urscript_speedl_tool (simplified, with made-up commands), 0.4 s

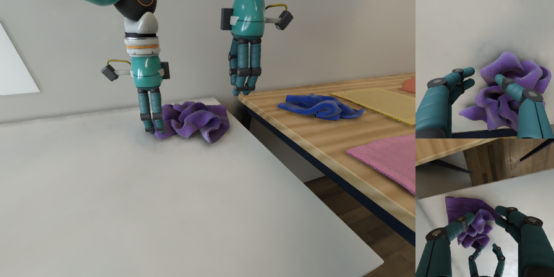R 68 108 378, -2 100 9, 16 10 -98, 37, tips 0 -27 145, 12 26 147, -12 27 147. L -121 194 353, 0 100 0, -15 0 99, 36, tips 0 27 145, 12 -26 147, -12 -26 147. Base. Head -5 34. Camera 1061, 0 56 83, 100 0 0

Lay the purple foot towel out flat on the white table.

right: speedl(in_tool([0.000, 0.000, 0.000, 0.00, 0.00, 0.00]), a=5)
right: rq_move(180)
right: set_thumb([0.000, 0.000, 0.000])
right: set_index([0.000, 0.000, 0.000])
right: set_middle([0.000, 0.000, 0.000])
left: speedl(in_tool([-0.001, -0.006, 0.051, 0.00, 0.00, 0.00]), a=5)
left: rq_move(182)
left: set_thumb([0.000, 0.000, 0.000])
left: set_index([0.000, 0.000, 0.000])
left: set_middle([0.000, 0.000, 0.000])
set_base([0.000, 0.000, 0.000])
set_head([0.00, 0.00])
